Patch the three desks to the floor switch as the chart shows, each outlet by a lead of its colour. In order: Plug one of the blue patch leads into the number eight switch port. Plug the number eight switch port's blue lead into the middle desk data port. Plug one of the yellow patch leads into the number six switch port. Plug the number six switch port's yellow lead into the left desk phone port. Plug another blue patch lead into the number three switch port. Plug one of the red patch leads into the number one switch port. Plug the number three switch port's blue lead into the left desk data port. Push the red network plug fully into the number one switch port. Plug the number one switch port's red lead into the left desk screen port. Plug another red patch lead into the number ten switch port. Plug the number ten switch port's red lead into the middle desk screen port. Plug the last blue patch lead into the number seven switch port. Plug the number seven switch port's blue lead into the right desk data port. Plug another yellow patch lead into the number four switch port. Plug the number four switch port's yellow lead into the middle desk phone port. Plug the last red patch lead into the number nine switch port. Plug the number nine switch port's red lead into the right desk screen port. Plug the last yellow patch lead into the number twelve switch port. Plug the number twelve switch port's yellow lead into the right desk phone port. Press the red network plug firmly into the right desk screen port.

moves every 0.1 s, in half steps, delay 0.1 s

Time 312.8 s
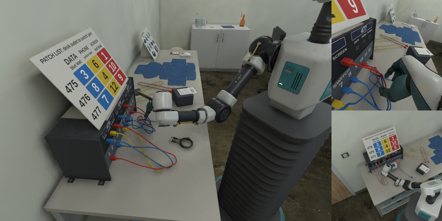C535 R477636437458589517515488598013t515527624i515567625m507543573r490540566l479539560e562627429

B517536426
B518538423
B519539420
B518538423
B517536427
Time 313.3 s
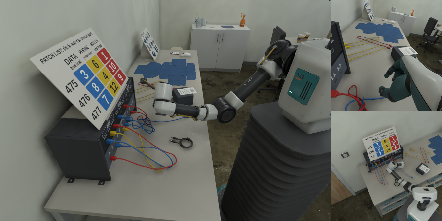C535 R488636459464589528541488590013t515527624i515567625m507543573r490540566l479539560e568627428

B516535430
B515531437
B513527446
B510522456
B507517466
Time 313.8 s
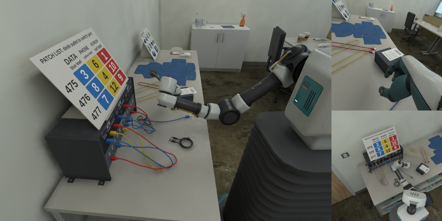C535 R502636475472589536562488577013t515527624i515567625m507543573r490540566l479539560e572627426

B504511478
B502505490
hold
hold
hold
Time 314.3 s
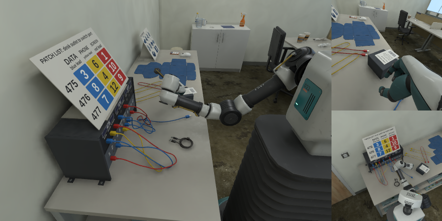C535 R508636479475589538568488572013t515527624i515567625m507543573r490540566l479539560e574627425

hold
hold
hold
hold
hold
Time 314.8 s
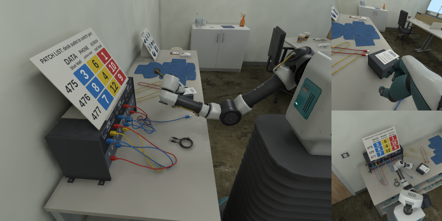C535 R507636479475589538568488573013t515527624i515567625m507543573r490540566l479539560e573627425

R504498498500494494500
R505500497498490487500
R508502496497484479500
R510504495495480472500
R512506495495476469500
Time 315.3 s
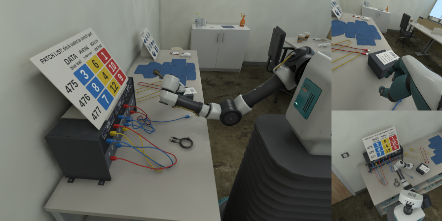C535 R508636479480591535562484577013t515527624i515567625m507543573r490540566l479539560e574627425

R512504495495476469500
R512504495495478472500
R512504495495478472500
R514504493493478471500
R514504493495478469500
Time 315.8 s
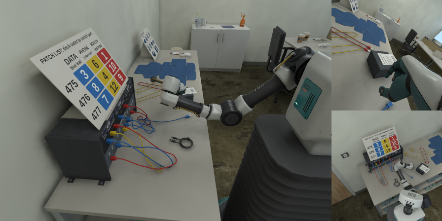C535 R511639478498596528539475588013t515527624i515567625m507543573r490540566l479539560e575628425

R514502493495478469500
R512504492493478471500
R512502492493480471500
R515504492493480471500
R515502492492478469500
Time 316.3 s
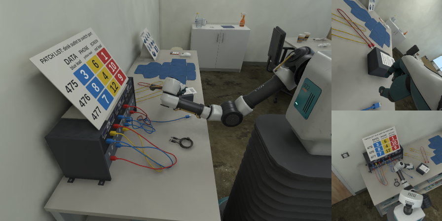C535 R515640476520595524514473595013t515527624i515567625m507543573r490540566l479539560e576629425

R515504492492478469500
R515504492493478471500
R518504491493480471500
R518504491492480469500
R516504490492480469500
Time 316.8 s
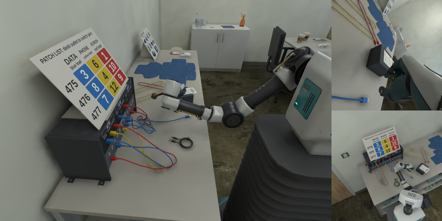C535 R520642475540589524489479597013t515527624i515567625m507543573r490540566l479539560e577630424

R516508490493480468500
R517508489492480469500
R517514489492480469500
R517520489492482469500
R515532492494486476500
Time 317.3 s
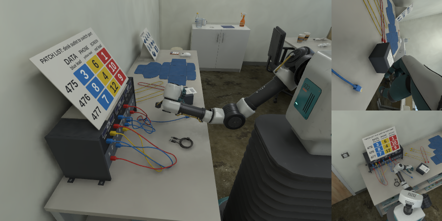C535 R524644473559577526467492594013t515527624i515567625m507543573r490540566l479539560e578631423

R511538493496490483500
R505534497
R503526500
R501514498500500503500
hold
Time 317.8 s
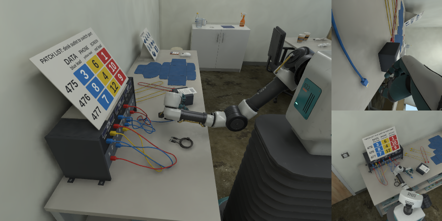C535 R527653472566569529460500592013t515527624i515567625m507543573r490540566l479539560e581633422

hold
hold
R510516498
R518536494502502501500
R519552493
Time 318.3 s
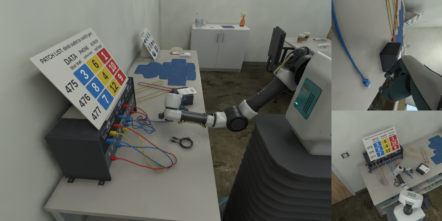C535 R527655472566570529460500592013t515527624i515567625m507543573r490540566l479539560e582634422

R515554494
R510542495502500501500t500505499i500496499r500500499l500500499
R505524497t500505500i500497500r501500500l500501500
R501510498i500497501r501500500
R501504498t500503500i500498501r500500501
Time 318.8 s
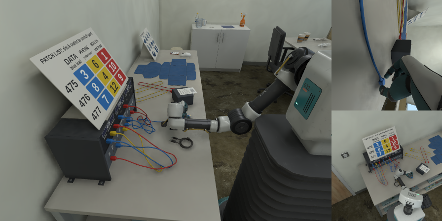C535 R530667471565570529461499592008t515530624i515564625m507543573r490540566l479539559e586637421

Rt500504500i501496500r499500500
Rt501504500i501494500l500499500
Rt501504500
Ri500494500
Rt501506498i501493497l500500499
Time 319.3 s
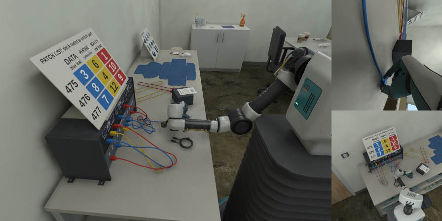C535 R530667471565570529461498592003t515534625i516561626m507543574r490540566l479539560e586637421

R503496497t501514495i502486494m500500498r500500497l501500498
R503490497t503522491i504479490m500500497l501500497
R501476498i503481492m500500497r500500497
R501456498t501513496i502488496m500500497r500500497l501501497
R496442499500492500500t501510497i502490497m500500497r500500497
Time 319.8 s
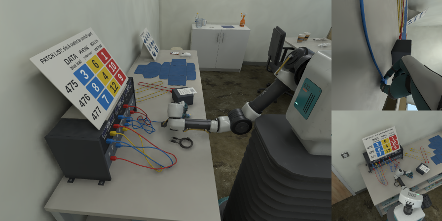C535 R530666471565570529460499592000t515536624i516559625m507543571r490540563l479539557e586637421

R486438498500478500500m500500497r500500497l500500498
R477444496498468499500m500500497r500501497l500500498
R473452495498462499500m500500497l500500498
R473462495500460500500
R473468495500460500500m500500497r500501498l500501498
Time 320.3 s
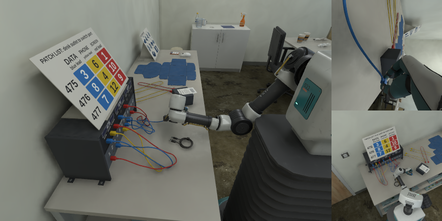C535 R525653471559570541443500582001t515535624i516559625m507544566r490540559l479540553e586637419

R474472494500460500500
R474472494500462500500
R474474494500462500500m500501499r500501499l500501499
R474474494500462500500
R474476494500460500500
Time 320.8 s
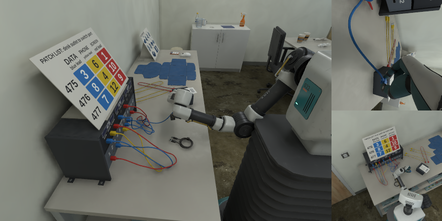C535 R517646471541570558418500558001t515535624i516559625m507544563r490541557l478541551e589639416

R472476492499460502500r499501499
R474476491499462502500t502511496i501488496
R474478491500462500500t502510497i501490497
R472478490500462500500t502513496i502487496
R473478488500462500500t502512496i502488496
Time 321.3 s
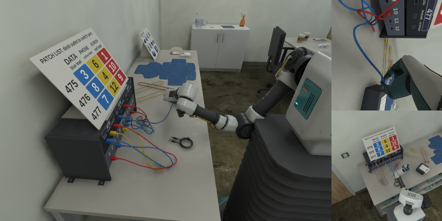C535 R509641470519570569404501526002t515535624i516559625m507545563r490543556l478542551e591640416

R473478488500460503500t502514496i502486495
R473480488500460503500t502516494i503484493
R472480487500460500500t502519493i503482492
R470478485500462500500t503521492i504480492
R472478484499462502500t503523491i504478491
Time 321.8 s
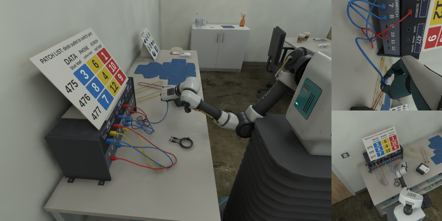C535 R500636467494570571400501491001t515536624i516559625m507545563r489543556l478542551e592640419

R472478484499460502500
R472480484500460500500t504522491i502477490
R473478485500462500500
R473480482500462500500
R474480481499460502500
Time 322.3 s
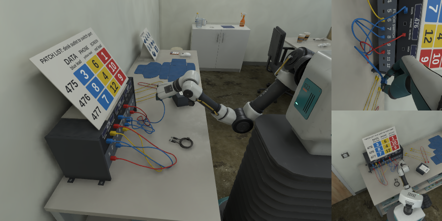C535 R492632463471570565409501458001t514536624i516559625m507545563r489543556l478542551e589639426

R474480481499460502500
R474478484500462500500
R474480484500462500500
R476480482500460500500
R476482482500460500500
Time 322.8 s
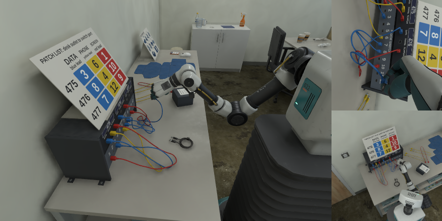C535 R483628459450570551429501430001t514536624i516559625m507545563r489543556l478542551e586635435

R476482482500460500500
R476482482500460500500
R477480483500460500500
R476484485499462502500
R476486485499462502500
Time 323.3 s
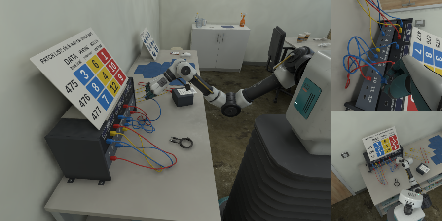C535 R476624454436570531458501409001t514536624i516559625m507545563r489543556l478542551e580628445

R472488487498462499500
R465492489500460500500t504519492i503481492
R460498492499468502500t504521491i504479491
R456508497499480502500t504522491i504477490
R460512498t504516495i503484494r500501500
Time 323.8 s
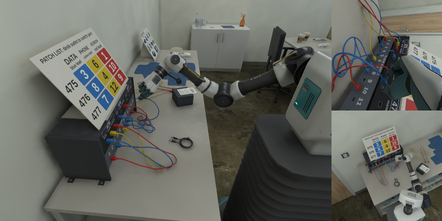C535 R467622451429570508489501401001t515536624i516559625m507545563r489543556l478542551e571617449

R470510498t503512496i500486495m500501499
R484506497t503510497i498488496
Rt503510497i500490497
Rt503510497
hold
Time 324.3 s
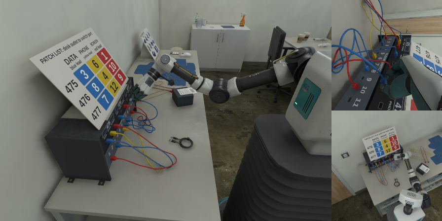C535 R460625451428570505493500400002t515536624i516560626m507546562r490543556l478542551e566611447

hold
R500496500
R489496504498498499500
R479494506498494496500
R482494503500494494500
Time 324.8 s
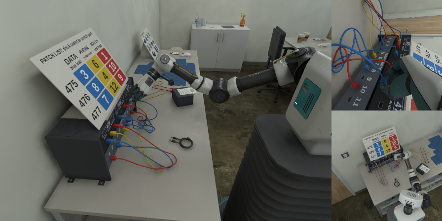C535 R459625451429570505493500400002t516536624i516560626m507546562r490543556l478542551e565610447

R488496498498494496500
R494498495500496497500
R495496496
R495496496t500511497i502488496
R496498499t500510497i502489496
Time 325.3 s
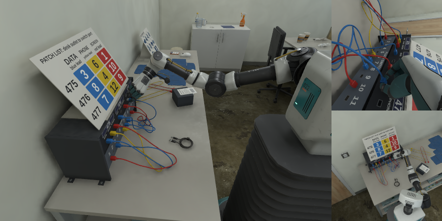C535 R456625451431572501497499400002t517536624i516560626m507546562r490543556l478542551e559601447

R496496499t500512496i502487495
Rt500515495i502485494
R497496497t500517494i503482493
Rt500519492i503480492
Rt501521491i504478491
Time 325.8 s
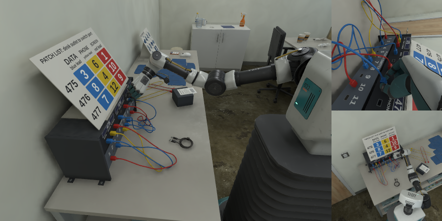C535 R455626452431572501497499400002t516536624i516559625m507546562r490543556l478542551e559600446

Rt501522491i504477490
hold
R496496499t502530486i505469484m500499501
R490498499500496500500t501532484i503467482
R483498501t501533484
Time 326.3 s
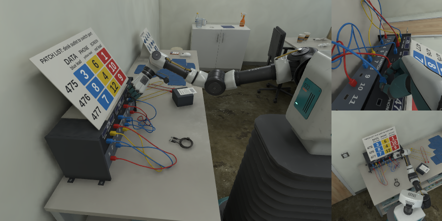C535 R454625452431572501497499400001t518536624i519559625m507545562r490543556l478542551e558599446

R479498500500496503500
R476500501500496503500
R476502501
hold
hold
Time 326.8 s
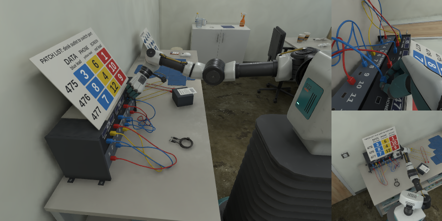C535 R452625452431573498501499400000t518538623i516560625m507545563r490543556l478542551e553584446

hold
hold
R487502497t500517494i503481493
R490502497t500499500i500499500
Rt500498500i500502500
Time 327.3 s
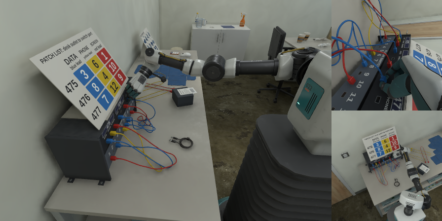C535 R452625452431573498501499400000t519538623i517560626m507545563r490543556l478542551e553582446

R493504496t499496500i499504500
Rt498492500i499507500m500499503r500499502l500499501
Rt496490501i498508500m500499506r500498505l501497503
Rt494488502i497509501m499500506r500499504l501498505
R495500496t493488502i497509501m499500506r500497504
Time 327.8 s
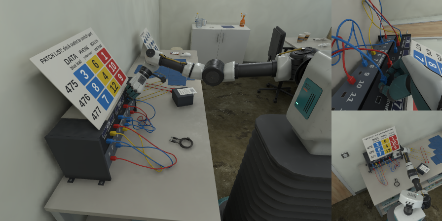C535 R451626452431572498501499400004t520534622i517563624m507543567r490542559l478539553e554587446

R502498494t491487502i497509501m500500502r500498504
R511498493502504501500t490487502i497509501m500500502l500500502
R518498494502508504500t492492502i499502501m500500503r500501504l500500504
R522498495503512505500t498507499i502490499m500500502r500501502l501500502
R524496494502512507500t502521495i504479495m500500498r500501498l501501499
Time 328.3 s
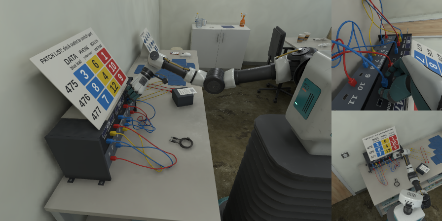C535 R453626451430571502497500400020t513523625i514572626m506543572r490540565l478539558e557597446

R519494493500510506500t504530490i504474491
Rt503522492i503481493m500500497r500500497l501500497
R502496494m500500497r500500497l500500498
Rt502516494m500500497l500500498
Rt502517493i502486494m500500497r500500497l500500498
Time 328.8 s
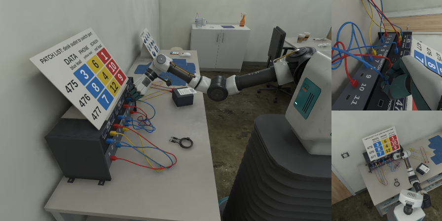C535 R456626451428569506492500400000t516539622i517556623m507544568r490541561l479540555e563607446

Rt502518493i502485494m500500497l500501498
Ri502484494m500500497r500501497l500501498
Rt502519493l500501498
Ri501483492m500501498r500501498l500501498
Rt502520492i501482492r500501498
hold
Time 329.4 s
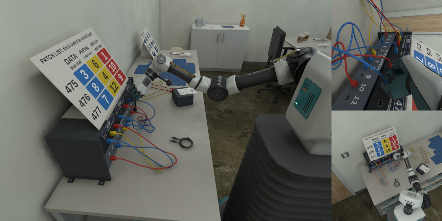C535 R456626451428569506492500400000t516539623i516555623m507544563r490541557l478541551e563607446

hold
Rt502521491r500501500
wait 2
R498496499
R493496499500498500500
R490498499502496501500
R487498500502494501500
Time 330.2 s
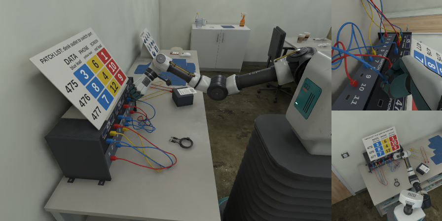C535 R456626451429570505492500400000t517539623i518556624m507545563r490543556l478542551e562607446

R483498501
R482498503500496500500
R480498502
R480498502
R480498502500500503500
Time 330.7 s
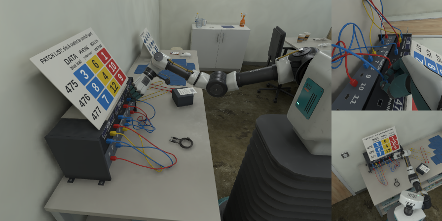C535 R456626452429570503496500400000t518540622i518556624m507545563r490543556l478542551e560602446

R479498500
R477498499
R479500498
R479502498
hold
R479500500
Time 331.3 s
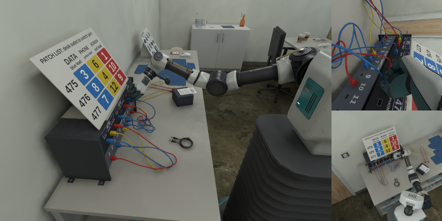C535 R456626452429570502497500400000t519540622i518556624m507545563r490543556l478542551e559601446

R486500498500504503500
R491500498500506503500
R493500496
hold
hold
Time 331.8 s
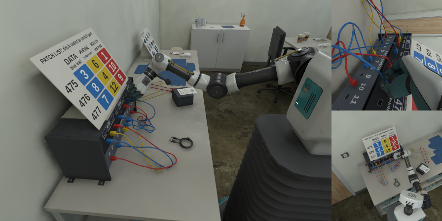C535 R456626452429570504495500400000t518540622i518556624m507545563r490543556l478542551e561604446

Rt500520492
R493500496502502501500t499513495i500487495m500500502r500499502l500499501
Rt498498500i499500500m500499507r500499504l500499503
R495498496t498489501i498510501m500498507r500498508l501497506
R501494498t498487502i498511502m500499508l501498507
R513488498500500500500t498487502i498511502
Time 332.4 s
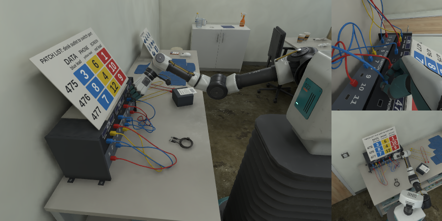C535 R456626451429570505494501400000t517536623i517558624m507543569r490541561l478540554e561605446

R535476496500498500500t499494501i499504501r500500502
R555466494t500499500m499501502r500500502
R569462506497506500500t500502500i500499500
R574468521493518496500
R564482539488526495500
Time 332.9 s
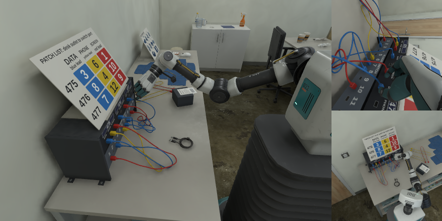C535 R465620451428570505493500400015t515526625i515568626m506544574r490540566l479539559e568613450

R550494550484530494500
R536504557482534493500
R529508559483534496500
R525510560483534496500
R525512560483534496500
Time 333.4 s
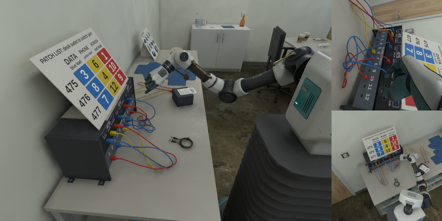C535 R477620465435574514466488407014t515527625i515568626m506544575r490540566l479539559e583620462

R525512560483534496500
R524514562483534496500
R521514562483534496500
R522516563483534496500
R524516565481534497500
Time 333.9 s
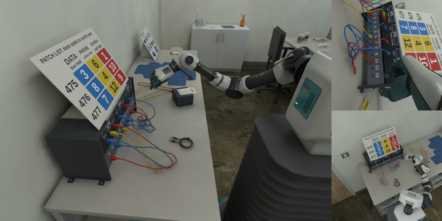C535 R483624482443580520440476424014t515527625i515568626m506544575r490540566l479539559e594620472

R524516565481534497500
R525516563481534497500
R525518563481534497500
R525518563481532497500
R525516563480532499500
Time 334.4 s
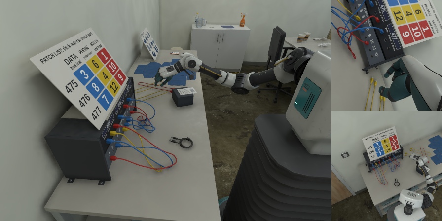C535 R489630499452585522420467450014t515527625i515568626m506544575r490540566l479539559e604618480

R528516563482534500500
R529516561482534500500
R531516560482534500500
R532518561480532502500
R533518560480532502500
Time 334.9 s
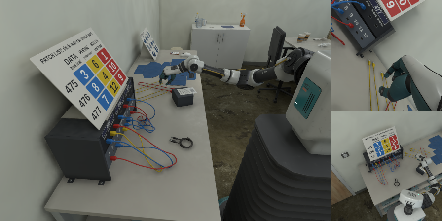C535 R496635515459589519409462482014t515527625i515568626m506544575r490540566l479539559e612615485

R533516560480534502500
R535516555480534502500
R537516555480534502500
R539516553480532502500
R540514555482534503500
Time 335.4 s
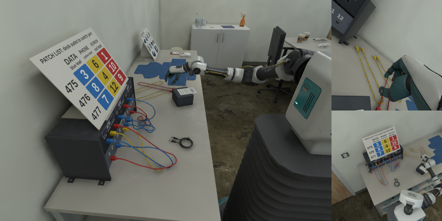C535 R505641531462591514410460516014t515527625i515567626m506544575r490540566l479539559e619611489

R540516552481534505500
R541516550481534505500
R542514549482532506500
R544514547482532506500
R545514546481534507500
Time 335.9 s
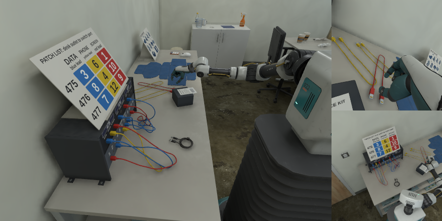C535 R515645545462592509421463548014t515527625i515567626m506544575r490540566l479539559e625608492

R546514544481534507500
R548514543481534507500
R549514541482534509500
R549514541482534509500
R547512537482532509500
